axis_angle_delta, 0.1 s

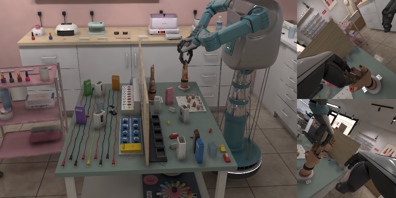R 385 -196 207, 28 36 -89, 84 36 41, 58, tips 15 10 124, 21 83 125, 4 83 125. L 403 -1 203, -1 2 -100, -100 -1 1, 14, tips 16 -31 125, 21 -60 125, 4 -60 126. Base. Camera 765 1960 921, -5 -89 -45, -100 5 0

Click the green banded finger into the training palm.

right position: 0.0 0.0 0.0; gripper: 5.8; thumb: 0.0 0.0 0.0; index: 0.0 0.0 0.0; middle: 0.0 -0.1 0.0
left position: 0.0 0.0 0.0; gripper: 1.9; thumb: 0.0 0.3 0.0; index: 0.0 -0.3 0.0; middle: 0.0 -0.3 0.0
